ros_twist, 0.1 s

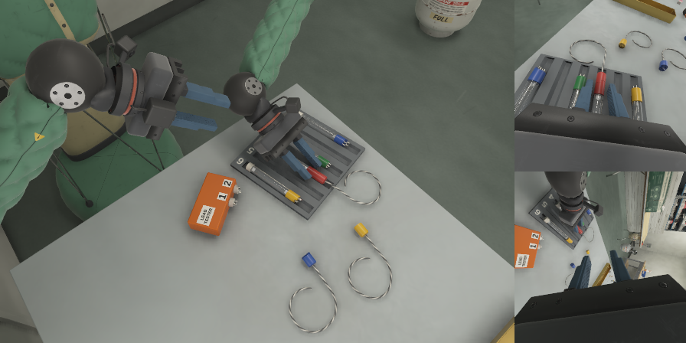R 754 78 278, 40 70 -59, 11 60 79, 36. L 833 234 25, 83 12 -55, 14 -99 0, 27. Camera 1091 -120 746, -39 32 -86, 68 73 -4

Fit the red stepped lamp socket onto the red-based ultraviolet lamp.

right_twist: {linear: {x: 0.000, y: 0.000, z: 0.000}, angular: {x: 0.00, y: 0.00, z: 0.00}}
right_gripper: {position: 0.036}
left_twist: {linear: {x: -0.025, y: -0.003, z: 0.050}, angular: {x: 0.00, y: 0.00, z: 0.00}}
left_gripper: {position: 0.027}
